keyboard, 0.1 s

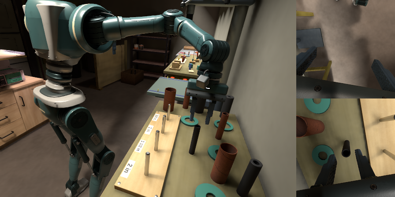R 181 261 423, -5 99 -13, -95 0 31, 38. L -258 167 1060, 0 100 0, -81 0 59, 110. Base. Camera 408, 2 43 90, 100 -6 0

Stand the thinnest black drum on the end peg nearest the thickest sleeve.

R> f4 s1
